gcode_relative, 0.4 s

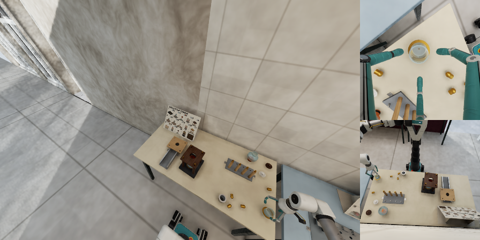R 498 -452 106, 0 1 -100, -44 90 1, 87, tips 0 -50 199, 44 25 199, -43 25 199. Base. Camera 57 28 1149, 61 36 -71, 50 -87 -1

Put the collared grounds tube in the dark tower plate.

G91 G1 X-0.4 Y-2.9 Z-6.4 A-0.2 B0.0 C0.0 S88.1
